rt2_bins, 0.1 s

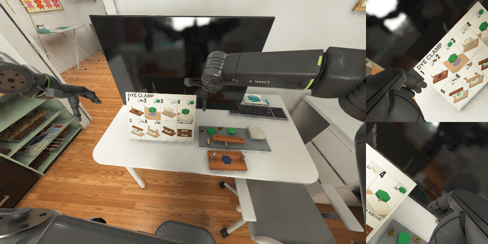R 570 -3 347, 0 0 -100, 100 0 0, 81, tips 13 -10 103, 18 89 104, 3 90 105, -11 90 102, -24 88 86. L 404 403 381, 0 0 -100, -100 0 0, 81, tips 13 10 103, 18 -89 104, 3 -90 105, -11 -90 102, -24 -88 86. Base. Camera 133 17 663, 68 12 -72, 17 -99 0

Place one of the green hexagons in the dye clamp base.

0 128 127 128 128 128 128 0 128 128 128 128 128 128 128 128 128 128 128 128 128 128 128 128 127 128 128 128 128 0 128 128 128 128 128 128 128 128 128 128 128 128 128 128 128 145 133 130
